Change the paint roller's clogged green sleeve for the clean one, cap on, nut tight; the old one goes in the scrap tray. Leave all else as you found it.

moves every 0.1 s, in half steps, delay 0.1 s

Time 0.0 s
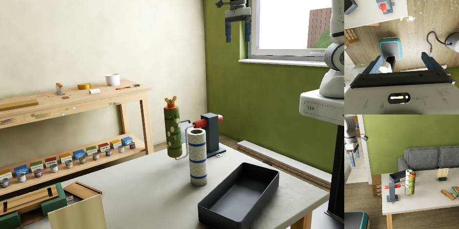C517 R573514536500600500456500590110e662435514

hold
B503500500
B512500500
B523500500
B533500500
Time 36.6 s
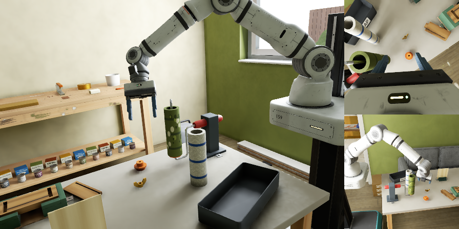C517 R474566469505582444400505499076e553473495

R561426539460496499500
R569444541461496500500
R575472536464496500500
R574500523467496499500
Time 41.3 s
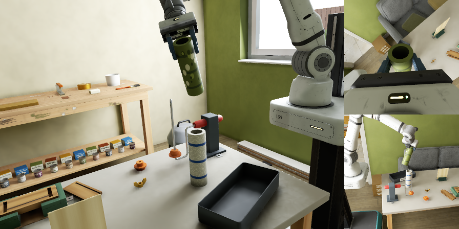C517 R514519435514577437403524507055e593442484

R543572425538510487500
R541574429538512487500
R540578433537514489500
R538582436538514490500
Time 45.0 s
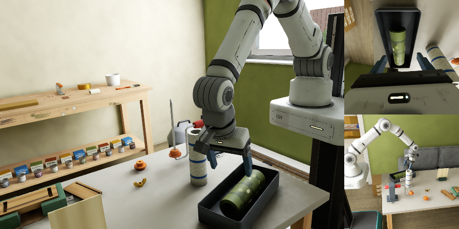C517 R534584401519595523416504554084e577470437

R461424575479478510500
R455436585479478510500
R452452593481478511500
R449466596482478512500
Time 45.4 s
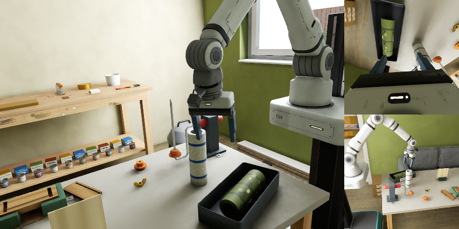C517 R525570417509599510408504540084e581456454

R452486593482478512500
R456502583485480512500
R472518556490488508500
R487524527497494505500
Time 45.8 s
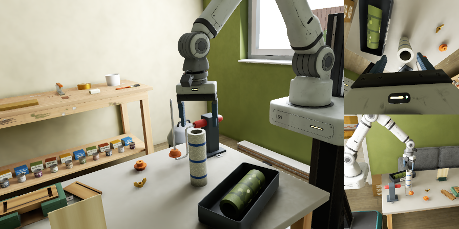C517 R517570434501600500404501527084e582452465

R497520505
hold
R500500500500500500500
hold
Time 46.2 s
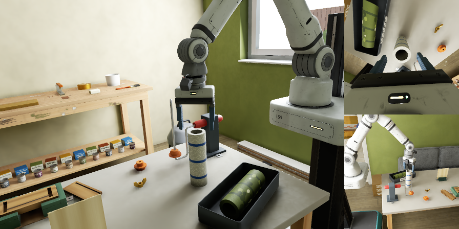C517 R517572435500600500404500527084e581452465

hold
R501524498
R499548497
R498558499
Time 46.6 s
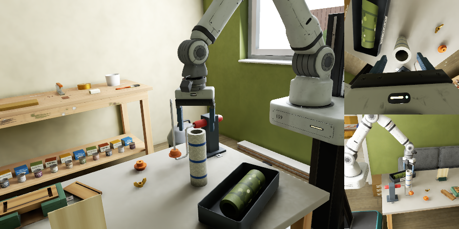C517 R517577435500600500404500527084e578454463

R498550499
R502530501
hold
R500500500
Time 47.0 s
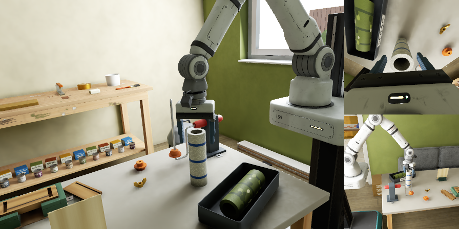C517 R516584435500600500404500527084e575457462

R500498500500500500460
R500498500500500500460
R500500500500500500460
R500500500500500500460
R500500500500500500460
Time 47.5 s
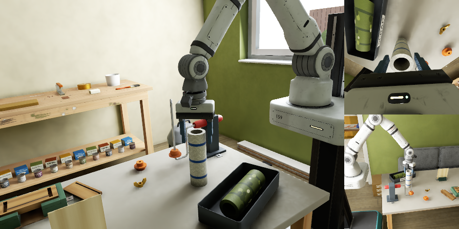C517 R516584435500600500404500527061e575457462

R500498500500500500460
R500498500500500500490
R500500500500500500490
R500500500500500500490
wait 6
R502474501
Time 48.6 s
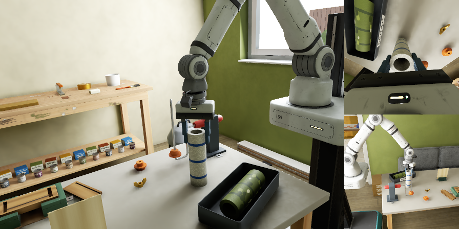C517 R516584434500600500404500527055e575457462

R502446501500498500500
R499412502500496500500
R497392505500494500500
R494380508500494500500
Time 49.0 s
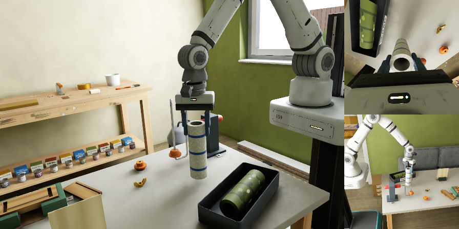C517 R516571435500600500403500525055e582451466

R494380513500494500500
R490382518500494500500
R486384524500494500500
R482386531500494500500
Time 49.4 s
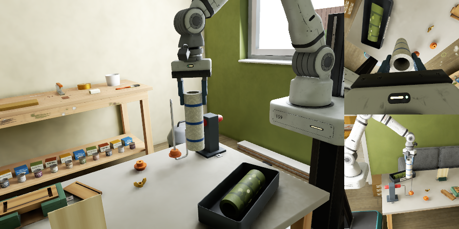C517 R515547438500600500402500520055e592445472

R479388539500494500500
R472394549500494500500
R467402560500494500500
R459416571500494500500
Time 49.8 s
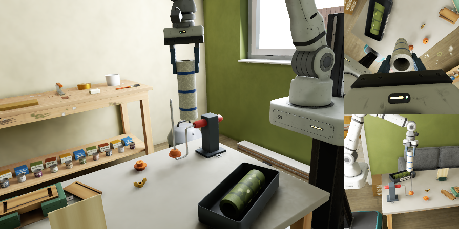C517 R510525446500600500401500516055e595442477

R455432581500494500500
R450460585502494501500
R452486581502494501500
R467512555
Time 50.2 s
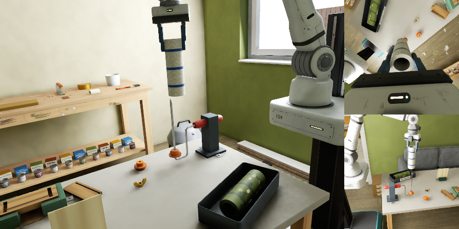C517 R501513463500600500401500512055e591443482

R487526527500498500500
R498522506
hold
hold
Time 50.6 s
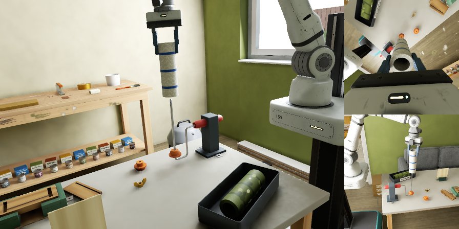C517 R498517468500600500401500510055e590444483

hold
R500522500
R500548500
R500580500
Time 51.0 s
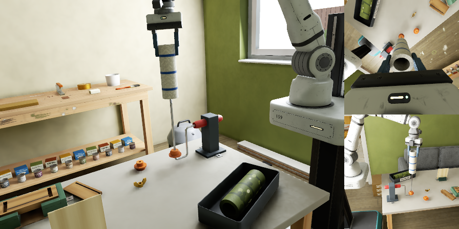C517 R498521468500600500401500510055e589444483

R500600500
R502612501
R502614501
R501614498
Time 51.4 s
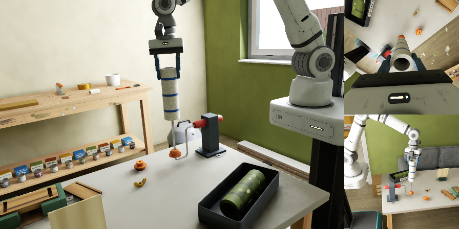C517 R498543469500600500401500510055e583447482

R501612498
R500600500
R502584501
R502560501
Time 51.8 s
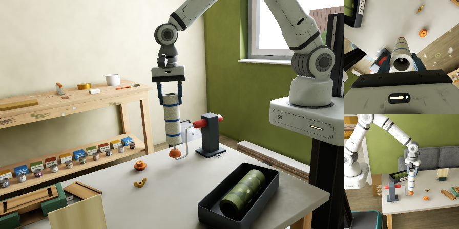C517 R498564468500600500401500510055e575453480

R501542498
R500530500
R500530500
R502530501
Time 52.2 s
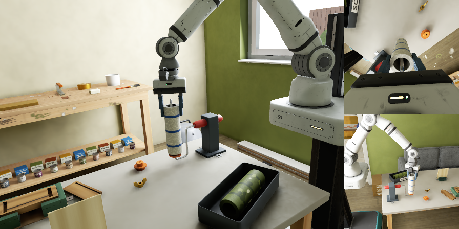C517 R498570468499600500401499510055e572455480

R502540501
R500536500
R500526500
hold
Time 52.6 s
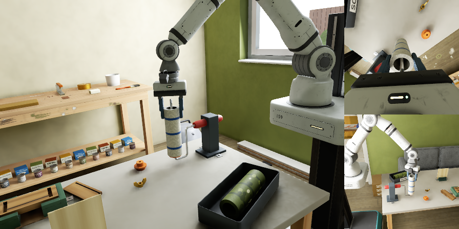C517 R498573468499600500401499510055e570456479

hold
R502514501
R502504501501500498512
R502502501
hold
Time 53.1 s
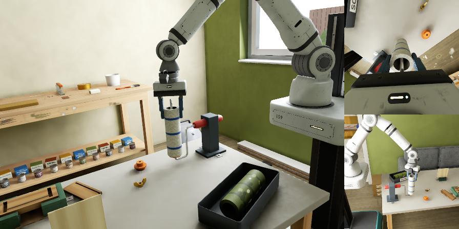C517 R498573468500600500401500510055e571456479

hold
R500494500
R500476500
R500452500
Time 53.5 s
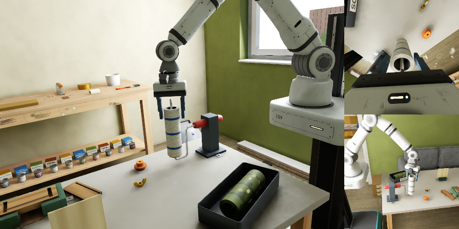C517 R498572468500600500401500510067e571455480

R498422499
R491402499500500500481
R473406497
R457430495
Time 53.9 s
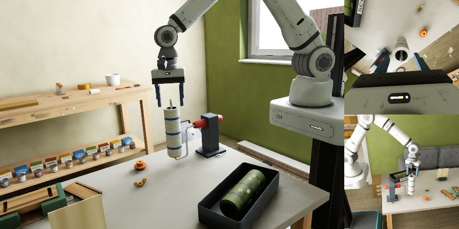C517 R497556468500600500401500510067e577451481

R435472492
R422508491
R420548490
R425574490
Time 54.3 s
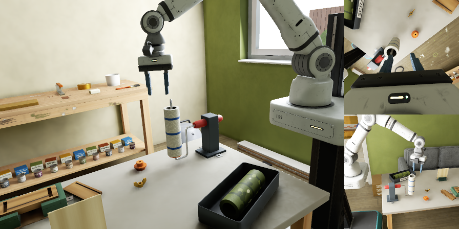C517 R484552467500600500401500510048e567459479

R435592492
R444600494
R457606495
R466608496
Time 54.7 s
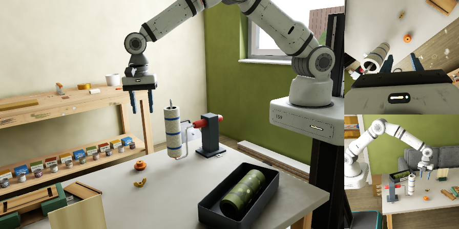C517 R471570465501600500401501510048e553474477

R475610498
R479610498
R487610498
R489606498
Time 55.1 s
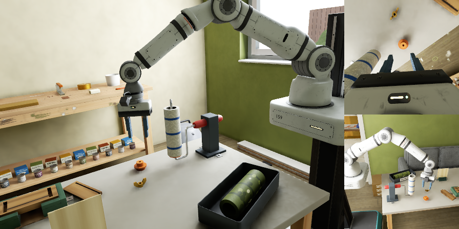C517 R466593465501600500401501510048e544488476

R496588499
R498564499
R502532501
R502512501
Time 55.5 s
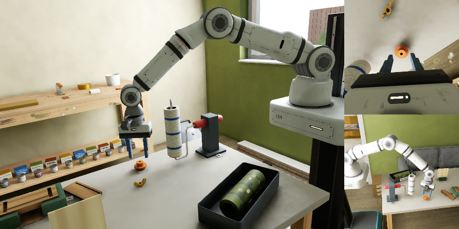C517 R465610465500600500401500510048e540497475

hold
hold
R500516500
R501530498500500500460
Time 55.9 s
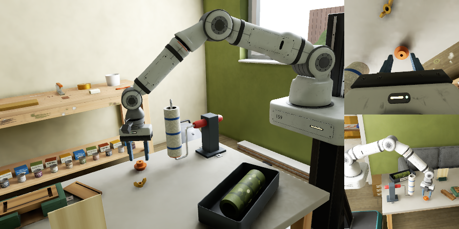C517 R465611465500600500401500510048e540498475

R501528498500500500460
R500510500500500500460
hold
hold
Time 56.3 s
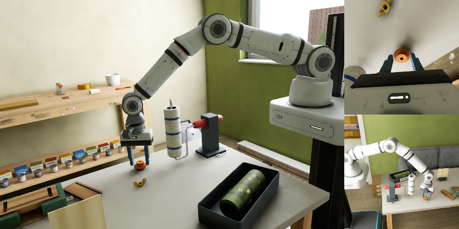C517 R465615465500600500401500510048e539500475

R500500500
hold
R500500500500500500460
R500500500500500500464
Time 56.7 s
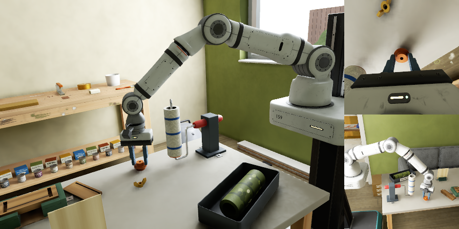C517 R465615465500600500401500510027e539500475

hold
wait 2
R500476500
R502450501
R504416501
